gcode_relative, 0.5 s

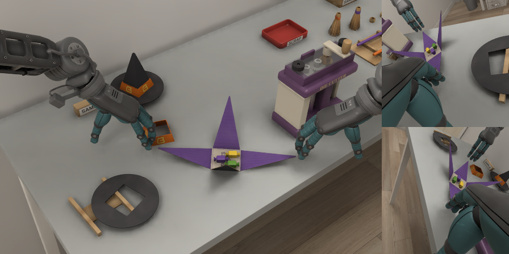R -95 -239 48, -3 -4 -100, 49 87 -4, 96, tips 15 -12 123, 21 105 124, 4 106 125, -13 107 122. L 130 143 45, 1 5 -100, 50 87 5, 96, tips 16 12 123, 21 -105 124, 4 -106 125, -12 -107 122. Base. Camera -629 335 826, 65 -31 -69, -43 -90 0

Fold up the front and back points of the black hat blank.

T1 G91 G1 X2.4 Y-4.1 Z-20.2 A0.0 B0.0 C-0.5 S96.0
T2 G91 G1 X-1.0 Y-7.7 Z-19.3 A-0.1 B-0.2 C-0.2 S96.0
